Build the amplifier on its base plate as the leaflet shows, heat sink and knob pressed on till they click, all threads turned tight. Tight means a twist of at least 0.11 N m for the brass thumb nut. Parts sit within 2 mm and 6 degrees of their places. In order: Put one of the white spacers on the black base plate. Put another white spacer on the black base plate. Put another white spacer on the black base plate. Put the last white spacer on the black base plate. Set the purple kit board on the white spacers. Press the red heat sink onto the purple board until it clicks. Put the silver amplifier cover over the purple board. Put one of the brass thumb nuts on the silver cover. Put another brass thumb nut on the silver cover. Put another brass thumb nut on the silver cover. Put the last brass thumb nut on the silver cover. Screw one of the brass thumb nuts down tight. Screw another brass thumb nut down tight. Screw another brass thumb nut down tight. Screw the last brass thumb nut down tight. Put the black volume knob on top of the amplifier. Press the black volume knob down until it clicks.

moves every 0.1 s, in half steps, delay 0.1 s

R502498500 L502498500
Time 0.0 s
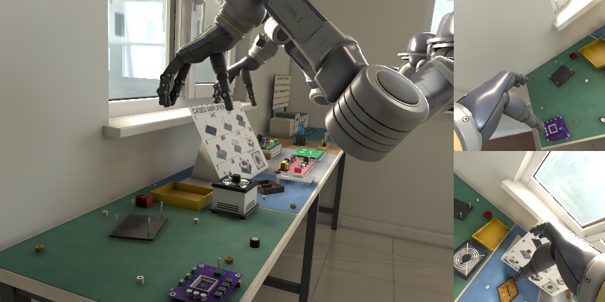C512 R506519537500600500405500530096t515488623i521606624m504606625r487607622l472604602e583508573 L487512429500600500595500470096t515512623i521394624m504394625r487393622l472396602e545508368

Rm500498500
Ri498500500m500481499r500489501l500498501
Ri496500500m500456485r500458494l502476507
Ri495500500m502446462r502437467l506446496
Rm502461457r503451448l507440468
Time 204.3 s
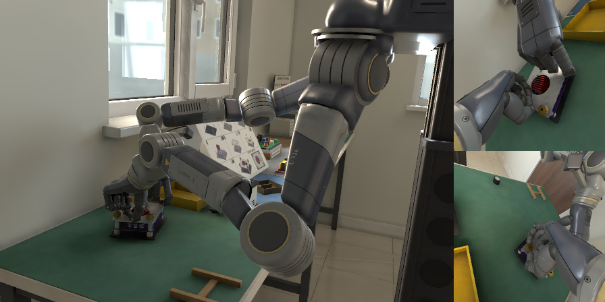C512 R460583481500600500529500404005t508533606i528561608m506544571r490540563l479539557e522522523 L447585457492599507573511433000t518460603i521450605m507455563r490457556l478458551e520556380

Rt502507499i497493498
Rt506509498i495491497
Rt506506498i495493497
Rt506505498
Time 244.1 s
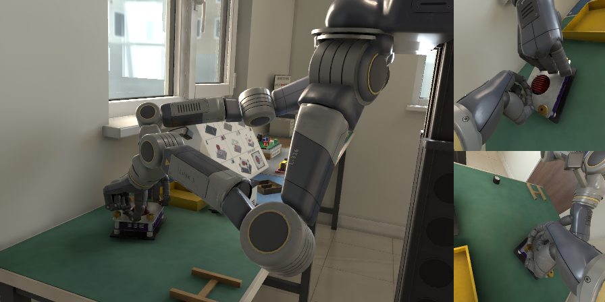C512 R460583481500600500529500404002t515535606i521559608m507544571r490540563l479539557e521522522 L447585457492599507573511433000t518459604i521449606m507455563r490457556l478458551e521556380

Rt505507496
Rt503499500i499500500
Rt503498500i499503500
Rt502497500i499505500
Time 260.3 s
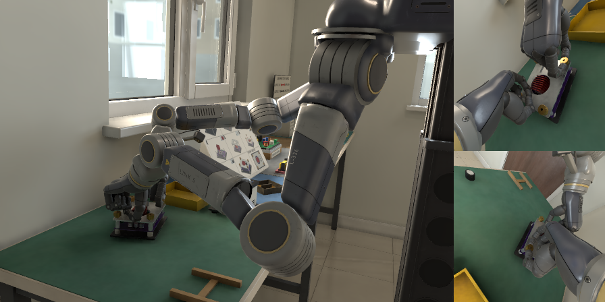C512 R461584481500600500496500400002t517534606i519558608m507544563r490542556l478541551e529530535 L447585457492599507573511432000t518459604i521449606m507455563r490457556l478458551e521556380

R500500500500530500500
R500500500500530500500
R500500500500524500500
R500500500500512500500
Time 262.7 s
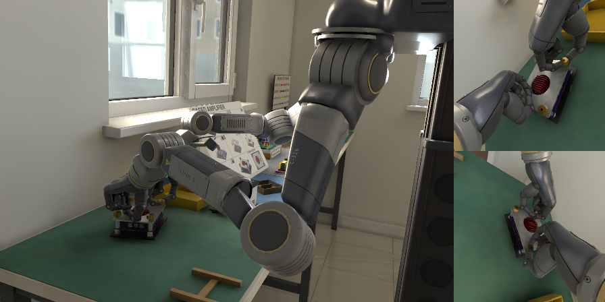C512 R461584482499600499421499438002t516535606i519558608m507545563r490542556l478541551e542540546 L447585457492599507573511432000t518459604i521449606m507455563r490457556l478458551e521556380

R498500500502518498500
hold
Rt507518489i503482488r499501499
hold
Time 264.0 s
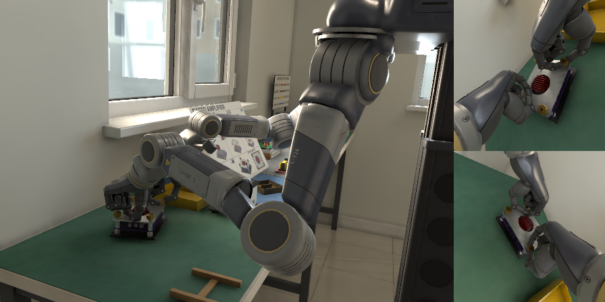C512 R461584481498600500411498455001t513535606i520557608m507545563r489543556l478541551e543542545 L447585457491599507573511432000t518459604i521449606m507455563r490457556l478458551e520556380

hold
Rt511519488
R498500500
R500500500500500500500
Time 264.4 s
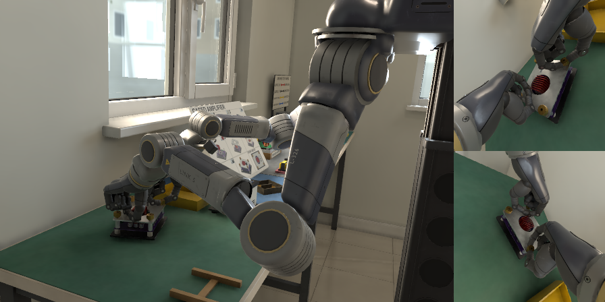C512 R461584481497600499411497454001t514535606i520557608m507545563r489543556l478541551e544542545 L447585457492599507573511432000t518459604i521449606m507455563r490457556l478458551e520556380

hold
hold
Rt502516491i504482488
Rt495510495i504482488 Li500505499
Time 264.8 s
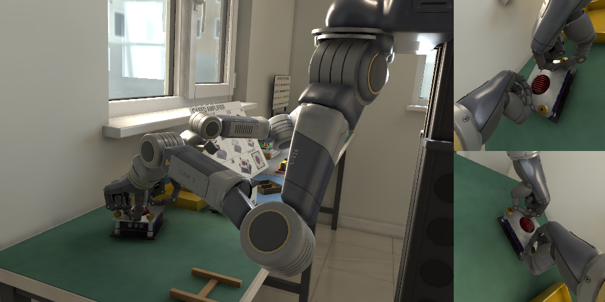C512 R461584480497600499412497453000t526545601i519554607m507545563r489543556l478541551e544542545 L447585457492599507573511432000t518459604i521449606m507455563r490457556l478458551e520556380

Rt494510495i504482488 Lt501496500
Rt495510494i504481487 Li499505499
Rt494506496i503486490m500500501r500500501l500500501
R503500507t494495502i501498496m500500502r500499503l501499503
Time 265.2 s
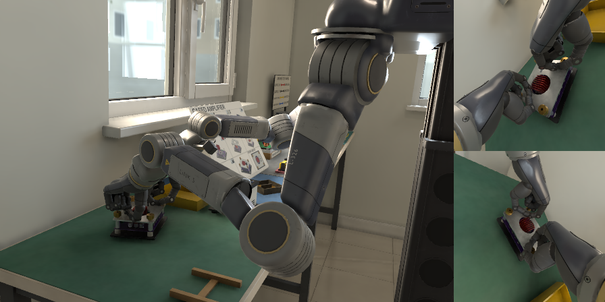C512 R461584480497600499411497454000t526547602i519553608m507545563r489543556l478541551e544542545 L447585457492599507573511432000t517459604i521449606m507455563r490457556l478458551e520556380

Rt494483504i499511499m500499507r500499506l501498507 Lt501495500i500506499
Rt493481505i498513500m500499506r500498506l500499504
Rt493483504i498512500m500500506r500499503
Rt495492501i498510501m500500505r500500502l500500502 Lt502495499
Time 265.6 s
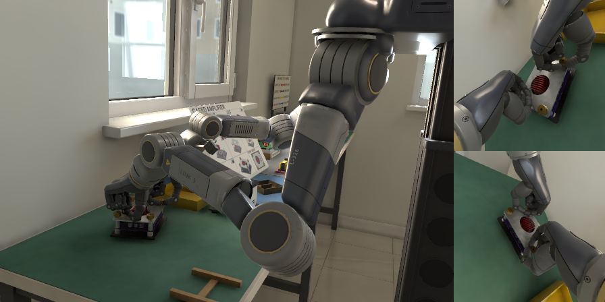C512 R462584481497600499411497454004t521533606i519560607m507544569r490541561l478540556e544542545 L447585457491599508573511432000t517459604i519449606m507455563r490457556l478458551e521556380

Rt498498499i498509501r500500502 Li501506498
Ri498509502
Ri498509502r500500502l501500501
Rr500500502l501500501 L503526496
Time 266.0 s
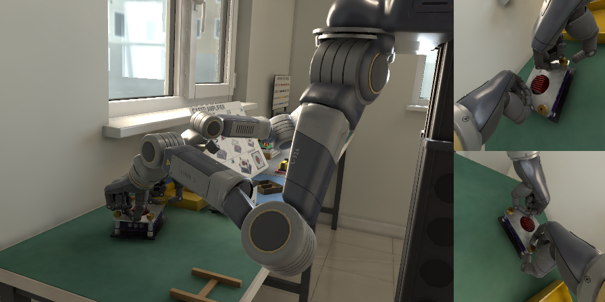C512 R462584481497600499411497454013t517526606i518564606m507543574r490541564l478540558e544543546 L447585457491599507573511432000t517459604i519449606m507455563r490457556l478458551e521556380

Ri498509503
Ri498508503r500499501l500499501
hold
R494492507
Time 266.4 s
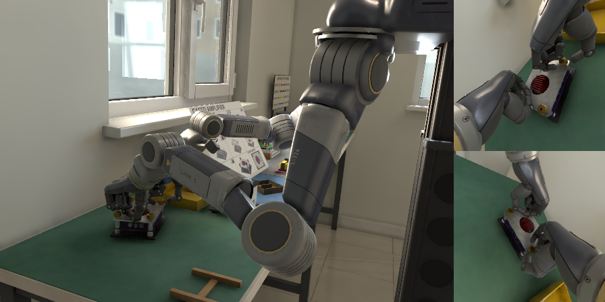C512 R462583481496600499412496454015t517526606i517570608m507544574r490540566l478539560e544542545 L447585457491599508573512432000t517459604i519449606m507455563r490457556l478458551e521556380

R490476510i498503501
R480468510501490496500i499501501
R469466504501478496500i500495499
R458472504502472498500i501494499
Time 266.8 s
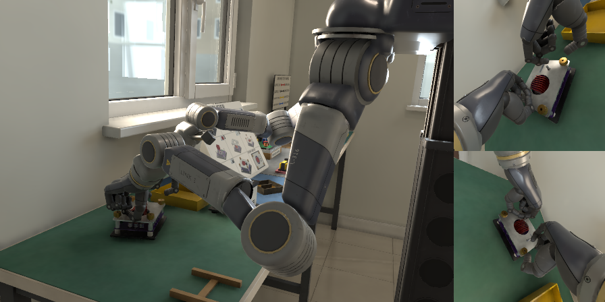C512 R459578482498600499414498449017t517526606i516573609m507544574r490540566l478539560e542540546 L447585457491599508573512432000t517459604i520449606m507455563r490457556l478458551e521556380

R456484505500468498500
R454496507500466498500
R454502507500466498500
R456510505500468498500
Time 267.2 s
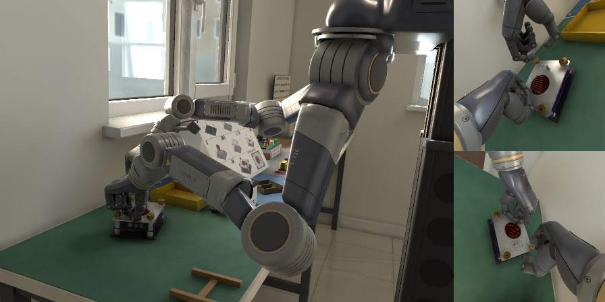C512 R449575483500600500429500429014t517526606i517567608m507544574r490540566l478539560e533532542 L447585457491599508573512432000t517459604i520449606m507455563r490457556l478458551e521556380

R460518506502472498500
R471524504502480500500
R483526503500488500500
R493520503500494500500
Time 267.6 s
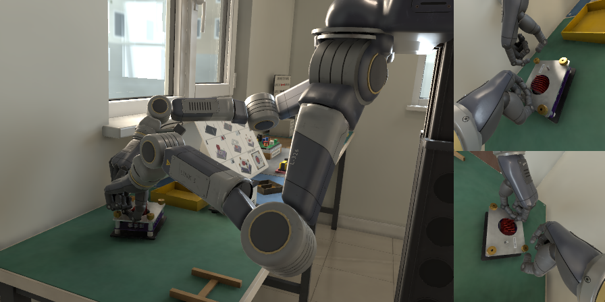C512 R441580484501600500444501417014t517526606i517567608m507544574r490540566l478539560e525526531 L447585457491599508573512432000t517459604i520449606m507455563r490457556l478458551e521556380

hold
R500502500
hold
Rt500499500i500499499
R503508496500500502500t500500499i500497499
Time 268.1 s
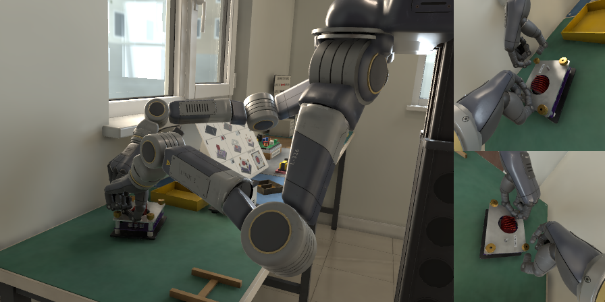C512 R441581484501600500445501417014t517526606i517567608m507544574r490540566l478539560e525526530 L447585457491599508573512432000t517459604i520449606m507455563r490457556l478458551e521556380

R507516493500498502500t500499500i500499500
R507516495t500502499i500497499
Rt501501501i500501500
hold
